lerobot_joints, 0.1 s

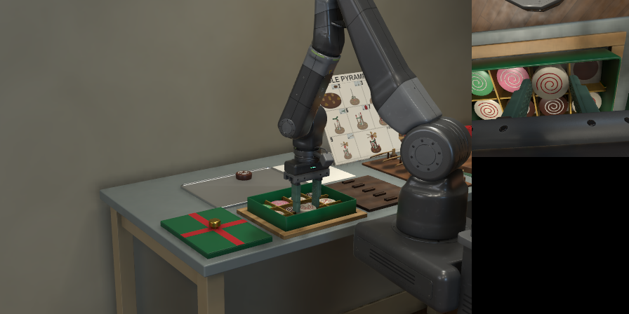R joints -28 43 114 -1 23 22, 402 108 53, 1 0 -100, -12 99 0, 50. Torso joints 536. Base. Camera -1036 982 685, 87 -41 -29, -43 -90 -1
{"j1.pos": -28.1, "j2.pos": 42.5, "j3.pos": 114.2, "j4.pos": -0.8, "j5.pos": 23.0, "j6.pos": 21.9, "grip.pos": 45, "t1.pos": 535.8, "forward.pos": 0.0, "left.pos": 0.0, "turn_left.pos": 0.0}

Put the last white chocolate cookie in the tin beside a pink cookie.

{"j1.pos": -28.2, "j2.pos": 44.1, "j3.pos": 114.2, "j4.pos": -0.8, "j5.pos": 21.5, "j6.pos": 22.0, "grip.pos": 43, "t1.pos": 535.8, "forward.pos": -0.2, "left.pos": -0.1, "turn_left.pos": 0.0}
